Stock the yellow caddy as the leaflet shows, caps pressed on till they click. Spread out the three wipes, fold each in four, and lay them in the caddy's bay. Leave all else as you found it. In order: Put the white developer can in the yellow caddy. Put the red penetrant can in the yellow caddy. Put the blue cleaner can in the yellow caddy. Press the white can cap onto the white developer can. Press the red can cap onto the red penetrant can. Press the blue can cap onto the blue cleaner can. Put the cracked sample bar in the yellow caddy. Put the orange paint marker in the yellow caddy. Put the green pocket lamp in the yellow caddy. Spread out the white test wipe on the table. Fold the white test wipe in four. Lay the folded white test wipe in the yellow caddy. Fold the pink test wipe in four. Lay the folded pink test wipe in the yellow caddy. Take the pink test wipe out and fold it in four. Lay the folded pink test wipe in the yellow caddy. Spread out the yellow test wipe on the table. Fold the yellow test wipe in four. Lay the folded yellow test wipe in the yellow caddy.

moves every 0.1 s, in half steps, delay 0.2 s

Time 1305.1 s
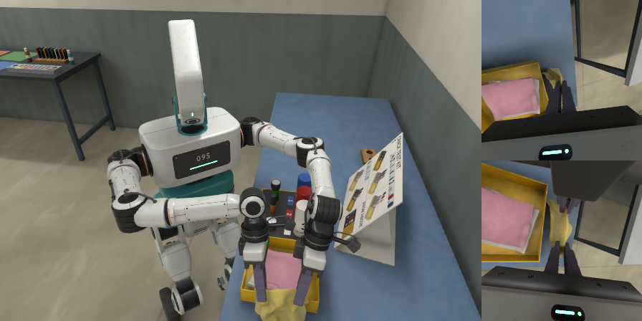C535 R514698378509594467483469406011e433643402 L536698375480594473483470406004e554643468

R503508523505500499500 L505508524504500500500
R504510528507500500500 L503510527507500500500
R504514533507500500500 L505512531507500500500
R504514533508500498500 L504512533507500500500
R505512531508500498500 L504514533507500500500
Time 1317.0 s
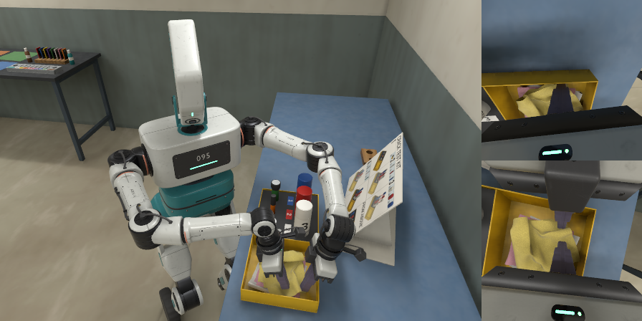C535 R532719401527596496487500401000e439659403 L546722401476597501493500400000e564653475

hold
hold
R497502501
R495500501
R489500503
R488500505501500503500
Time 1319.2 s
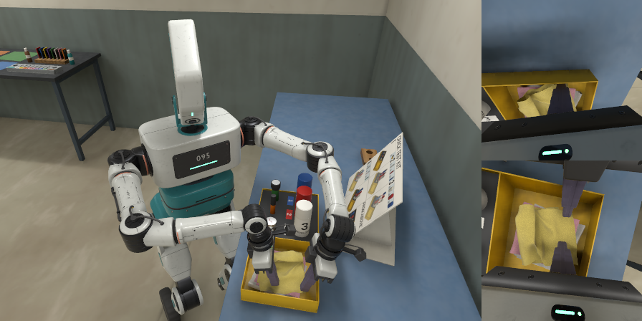C535 R525719405524597497486500401000e434659401 L546722401476597501493500400000e564653475

R498500511
R499500509
R501500510
R501500510
hold
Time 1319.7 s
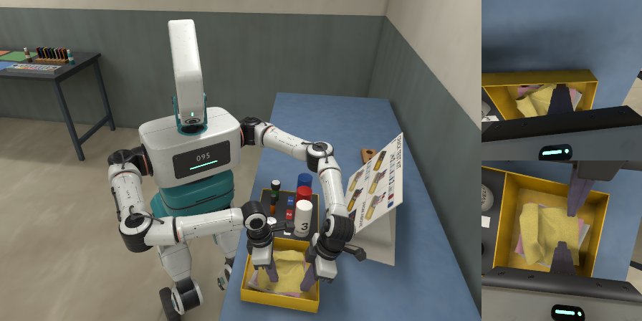C535 R525719408524597497486500401000e434659401 L546722401476597502493500400000e564653475

hold
R500500500
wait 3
R500502500
R501504503
R500504507
R500502512
R500502512
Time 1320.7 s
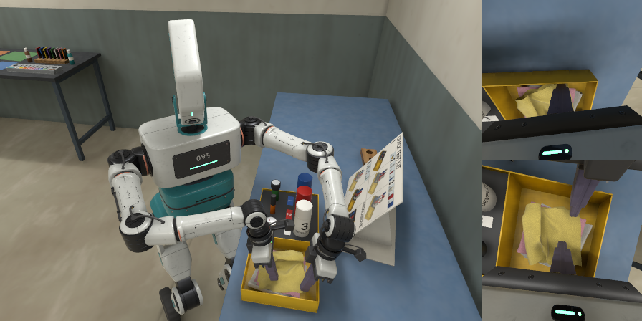C535 R525719409524597497486500401000e434659401 L546722401476597501493500400000e564653475

R501500510
R499500509
R499500509
hold
hold
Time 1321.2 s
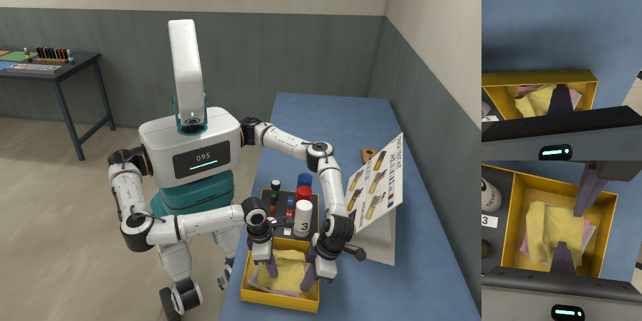C535 R525719412524597497486500401000e434659401 L546722401476597501493500400000e564653475

hold
R497500501503496502500 L501496503503500499500
R495500501506494501500 L501488503
R494500499507494500500 L500480500504500500500
R493500500507492500500 L497476501507500500500
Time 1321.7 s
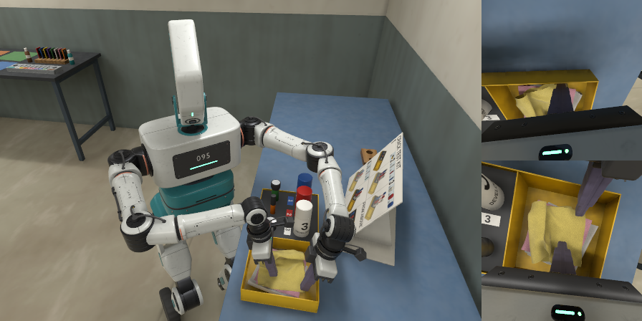C535 R524719413524597499489502401000e434660401 L546721402476597503493501400000e564652475

R493500500509492501500 L494480506508500498500
R491498499509494501500 L492486514507498495500
R491498499509496501500 L487490518507498495500
R491500499509498501500 L483494520509500496500
R493502500509498501500 L483498520509500496500
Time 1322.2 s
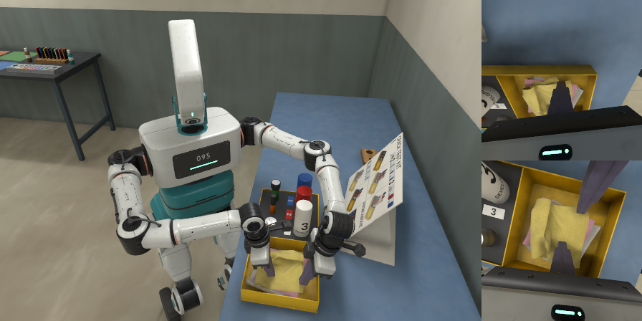C535 R522719413523597509495510401000e432661400 L544716404478597509494508400000e561649473

R493500500509500501500 L483498520509498496500
R496502500506500501500 L487504518506498497500
L488510512505500499500
R499504502503500499500 L493512508505500499500
L495512504504500500500
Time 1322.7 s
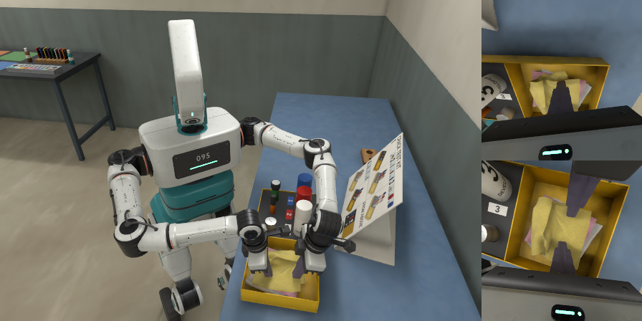C535 R521719413523596515495517401000e431663400 L540716409481597516495515401000e561648473

L499512502
L500512500
L500510500
L500506500
L500504500
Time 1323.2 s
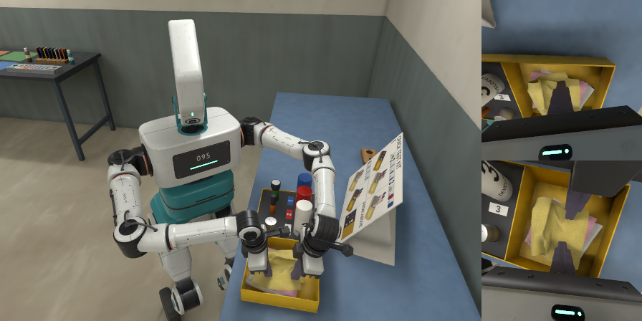C535 R521719413523596516495517402000e430663400 L540719409481597518495517402000e560650472

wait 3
L500502500
hold
hold
R500504500 L500502500
hold
hold
R500502496 L501502498
R501502491 L502502497500502500500
R502504489499502502500 L501502494
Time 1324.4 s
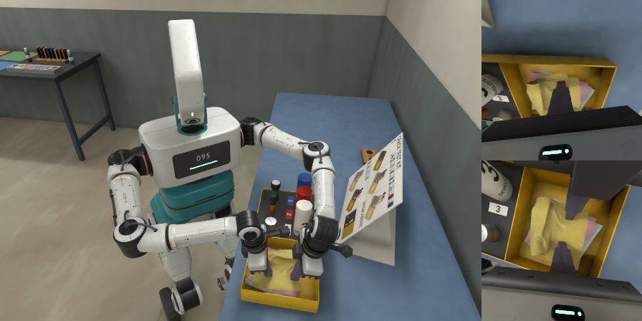C535 R521719413523596516495517402000e430663400 L540720409481597518495517402000e561650472

R503504488 L502502492500502500500
R503502488500502500500 L502502492500502500500
R502502489500502500500 L503502495500502500500
R503504488 L503502495500502500500
R503504488500502500500 L501502494
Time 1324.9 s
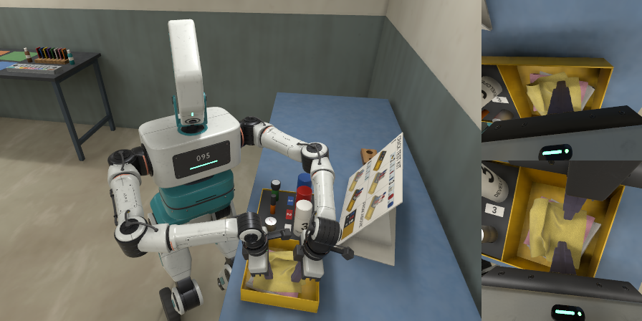C535 R521719410523596516494518402000e431663400 L540720408482597518494517402000e559651470

R502502489500504500500 L501502494500502500500
R501504491e502510501
R500504493e502512501 L501502498
hold
hold
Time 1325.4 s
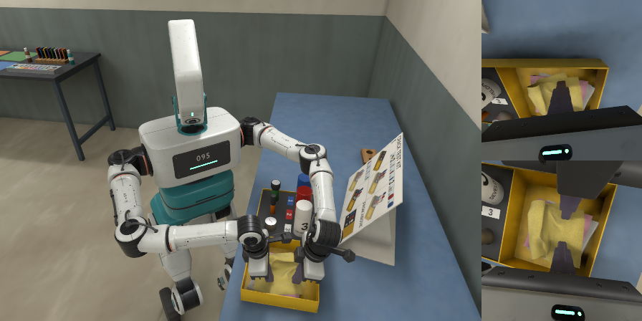C535 R521719408523596515492518402000e431664400 L541720407482597518492517402000e557651469

hold
hold
hold
R501504498499500502510 L501502498500500500510
R501504498499500502508 L501502498500500500508
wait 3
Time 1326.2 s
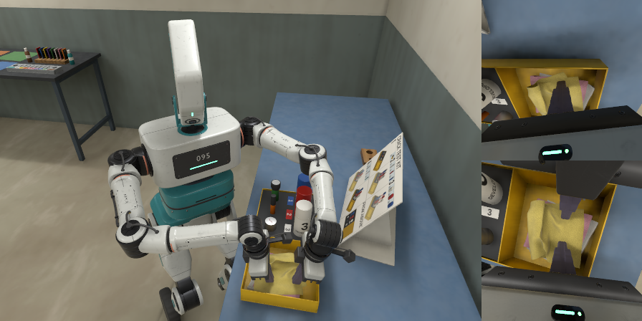C535 R521719408523596515492517402000e431664400 L541720407482597518492517402009e557651469

L500504500
hold
R501506498500500500497
R501506498500500500505
hold
R500504500500500500509 L500504500502500501506
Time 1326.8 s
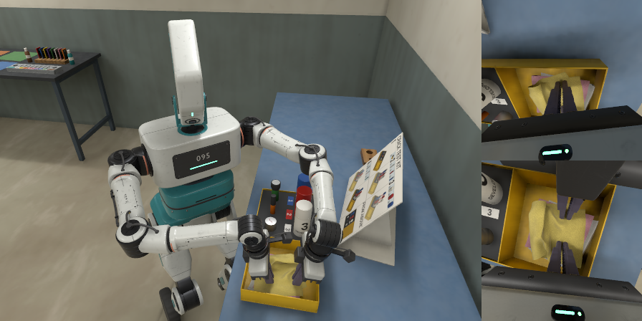C535 R521719408523596515492517402003e431664400 L541720406482597518492517402006e557651469

L501504503
R501506503500500500507 L501502505500500500513
R501504505 L500502507
R501506505499500502507 L500502507499500502519
R500506507 L500504507
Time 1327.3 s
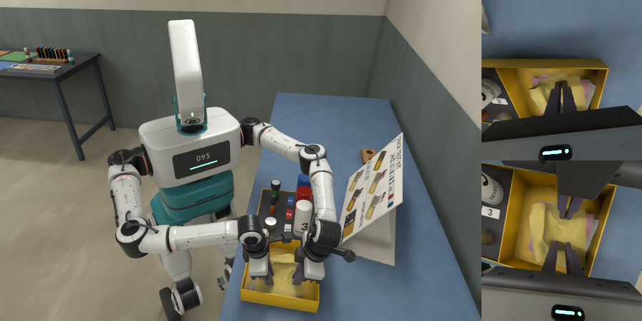C535 R521719408523596515492517402019e431664400 L541720407482597518492517402017e558651470

R500506507497500501508 L500504507498500499507
R502504508 L500504507498500499500
R500504507500500500507 L500504507499500502507
R501504510500500500500 L501504510
R502506508499500502507 L501504510500500500508
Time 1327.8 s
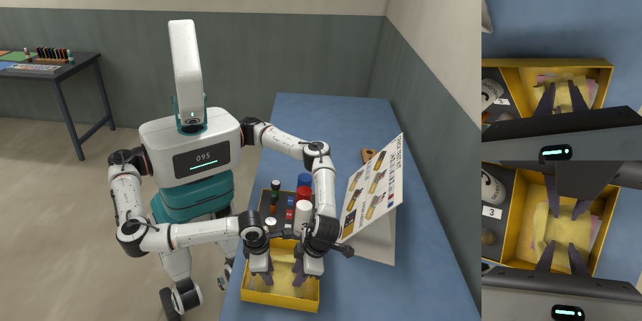C535 R522719410523597513492515401040e432663400 L541719409482597516492515401039e562650473

R501504510 L501504510
R500504507500500500507 L502504508500500500507
R502504508 L500504507499500502500
R500506507497502501507 L500504507499500502507
R501506510 L501504510
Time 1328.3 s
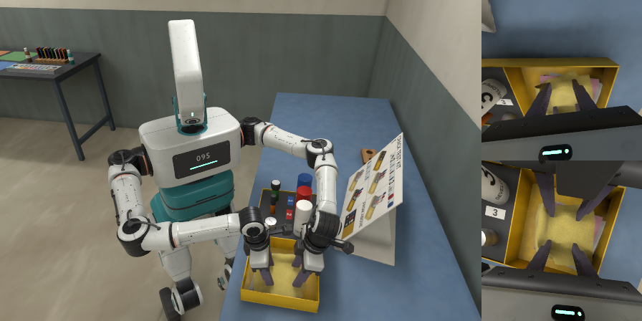C535 R522719412523597511492514401054e432663400 L541719411481597515492513401054e565650476

R502506508500500500507 L501504510500500500507
R502504508 L501504510498500499500
R500504507499500502507 L499504509499500502507
R501504510 L499504509
R501506510500500500507 L500504507500500500507
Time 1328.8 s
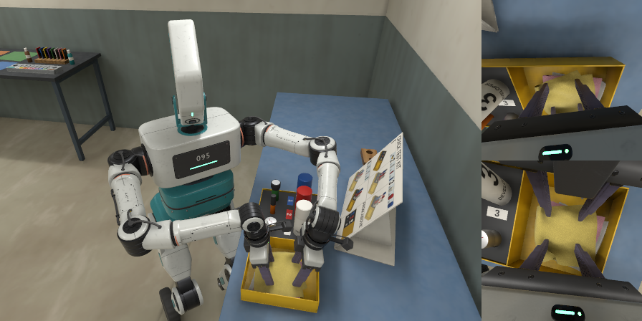C535 R522719414522597509492512401074e433662401 L541719414481597512492511401074e568649479

R501504510 L501504510
R500506507500500500506 L501504510500502500506
R501504510 L501504510
R501504510500500500505 L500504507500500500505
R501506510 L500502507
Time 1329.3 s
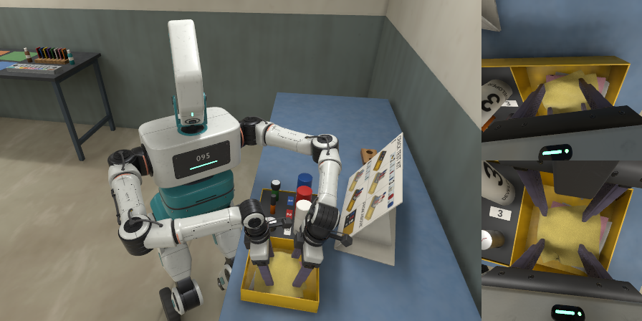C535 R522719416522597508492510401088e433662401 L542719416481598511491509401088e570649482

R502506508499500502503 L499504509500500500503
R502504508 L502504508
R502504508 L502502508
R500504507 L500502507502500501500
hold
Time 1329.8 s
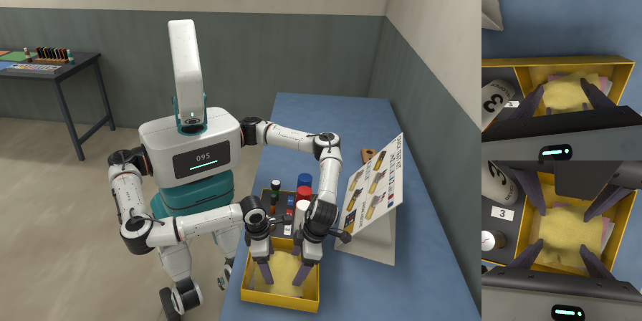C535 R522719418521597506492508401096e434662401 L542719418481598509492508401096e572649485

hold
R501504503
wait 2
R501500503 L501498503
R501494503 L501494503
R501488503 L499486502500500500500
R502482501 L498480499
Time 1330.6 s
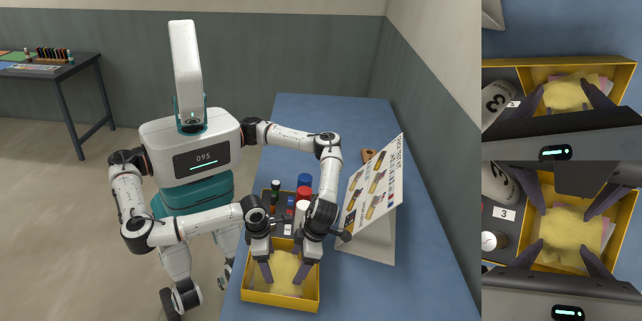C535 R522718419521597506492508401096e434661401 L542719418481598510492508401096e572649485

R500478500 L500478500
R500478500 L501476498e497484501
R498474499499500502500 L500472496e493478496
R498468499 L500466496500502500500e493482496
R497464498499500502500 L500464496
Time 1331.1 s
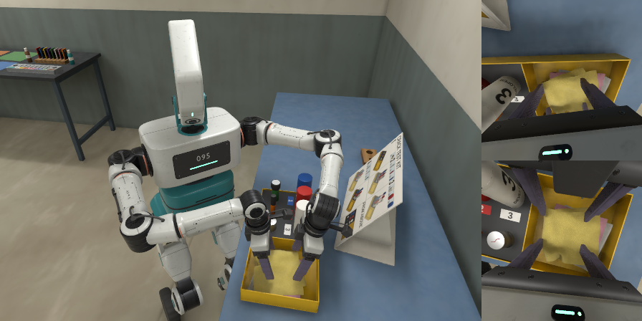C535 R522713419521597507492509401095e435658401 L542713418480598509492508401096e571645485

R497462498499502502500 L501462494498502499500
R497462498500502504500 L501462494
R498464499 L501464494
R498472499499500502500 L500472496499502497500
R498482499 L499482497
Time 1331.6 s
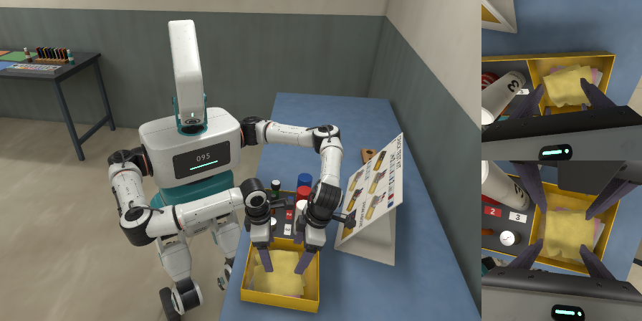C535 R521703419519598506490508401095e436652402 L542703417481598509491507401096e570641484

L500490500500500500500
R500498500
hold
hold
R498504496502500501460 L499504490500502500460
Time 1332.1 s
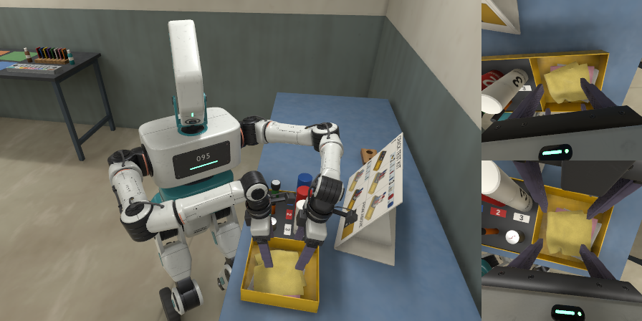C535 R521700419518598505490507401095e437651403 L542699416482598509490507401096e569639484

R494508494502500501460 L498508480500504500460
R491512492503500499460 L495512474500508500460
R491514492503500499500 L496512472500508500500
R491514492503500499460 L496512467500508500460
R491514492503498499460 L497512466500508500460
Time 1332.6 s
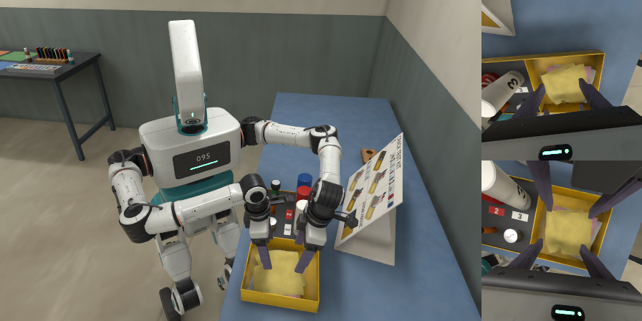C535 R520701418519598507490509401081e435653401 L542701412482598510486507401066e565641479

R490514489504498500460 L496512467502508501460
R489514491504500500460 L497512470502508501460
R491514492503500499463 L495512469500508500500
R491514492503498499500 L495512469498508499500
R492514493503498499500 L497514470500508500500
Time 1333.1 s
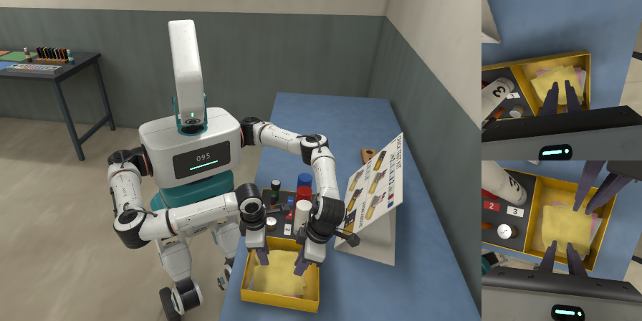C535 R517705415519598510491512401015e431656400 L541704403482597513478508403010e555644469

R494516494503500499500 L498516476500506500500
R496518495503500499500 L498520483499504497500
R498520499503500499500 L501524491499502497500
R500520500503500499500 L500526493500502500500
R500520500503500499500 L500524493
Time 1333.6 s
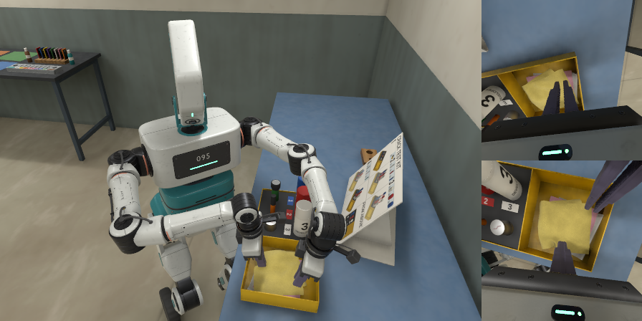C535 R515710414519597513492515401000e429659399 L540709397483598514473509404010e547648462

R500520500 L499524495
R500520500502500501500 L500524496500502500500
R500518500 L500520496
R500514500 L499518497
R500512500 L498516499
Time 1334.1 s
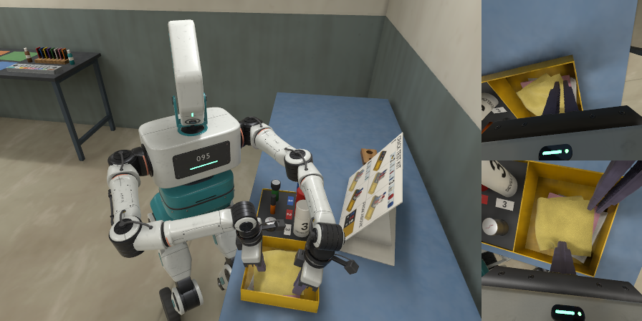C535 R515715414519597515492517402000e428662399 L540716396483597514471509405010e544651461

R500512500 L500514500
R500512500 L501512498
R500510500 L501512498
R500510500 L500510500
R500508500 L500508500
